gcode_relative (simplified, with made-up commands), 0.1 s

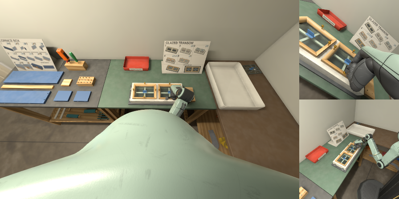R 506 -185 99, 1 0 -100, 100 0 1, 0, tips 27 52 97, 23 56 149, 8 53 90, -13 48 80. Base. Head 0 62. Camera 94 0 814, 47 0 -88, 0 -100 0

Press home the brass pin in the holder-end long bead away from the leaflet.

G4 P0
